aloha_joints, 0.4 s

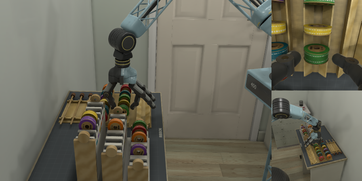R joints 64 54 54 109 -59 50 -144, 631 -263 63, 0 -1 -100, -97 26 0, 56, tips 0 -41 176, 30 125 157, 0 39 178, -30 124 157. Torso joints 556. Base. Camera 854 929 727, -20 -87 -44, -97 22 0
[1.121, 0.940, 0.949, 1.904, -1.027, 0.880, -2.505, 0.37, 0.000, -0.041, 0.176, 0.030, 0.125, 0.157, 0.000, 0.039, 0.178, -0.030, 0.124, 0.157, 0.556, 0.000, 0.000, 0.000]

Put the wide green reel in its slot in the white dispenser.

[1.103, 0.961, 0.919, 1.904, -1.054, 0.854, -2.487, 0.32, 0.000, -0.039, 0.176, 0.030, 0.124, 0.157, 0.000, 0.036, 0.178, -0.030, 0.124, 0.157, 0.556, 0.000, 0.000, 0.000]
